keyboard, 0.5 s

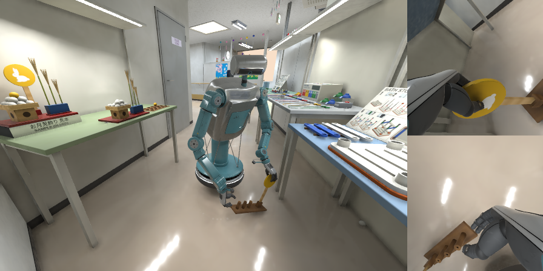R 188 805 790, 75 56 36, -50 83 -25, 40, tips 15 19 124, 21 74 126, 4 74 125. L 521 760 957, 15 99 3, -47 5 88, 3, tips 16 -37 124, 22 -54 125, 5 -56 126. Base. Camera 1036, -1 37 93, 100 1 0

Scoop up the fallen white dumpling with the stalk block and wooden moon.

R> x1 L> d22 f5 w10 k3 e2 j5 x3
